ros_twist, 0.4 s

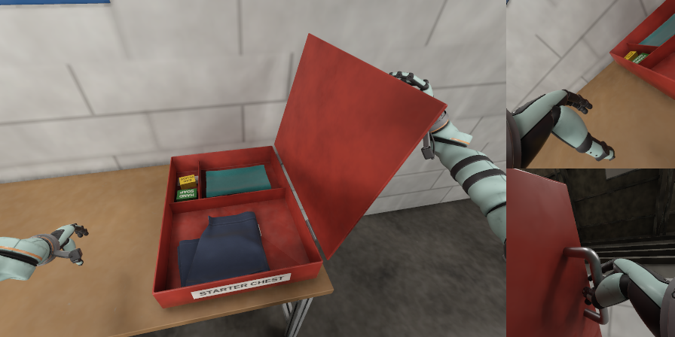R 525 -426 1370, 57 82 6, -2 -6 100, 0, tips 14 41 100, 16 72 105, 4 30 99. L 493 371 1013, 14 -3 -99, -98 -16 -13, 71, tips 12 3 105, 18 -81 105, 3 -81 105. Base. Head -11 40. Camera 79 -19 1573, 75 -15 -65, -20 -98 0

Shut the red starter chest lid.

right_twist: {linear: {x: 0.001, y: 0.102, z: 0.023}, angular: {x: -0.20, y: 0.00, z: 0.00}}
right_gripper: {position: 0.000}
right_thumb: {thumb_x: 0.000, thumb_y: 0.000, thumb_z: 0.000}
right_index: {index_x: 0.000, index_y: 0.000, index_z: 0.000}
right_middle: {middle_x: 0.000, middle_y: 0.000, middle_z: 0.000}
left_twist: {linear: {x: 0.000, y: 0.001, z: 0.000}, angular: {x: 0.00, y: 0.00, z: 0.00}}
left_gripper: {position: 0.070}
left_thumb: {thumb_x: 0.000, thumb_y: 0.000, thumb_z: 0.000}
left_index: {index_x: 0.000, index_y: 0.000, index_z: 0.000}
left_middle: {middle_x: 0.000, middle_y: 0.000, middle_z: 0.000}
cmd_vel: {linear: {x: 0.000, y: 0.000}, angular: {z: 0.000}}
head: {pan: 0.00, tilt: 0.00}
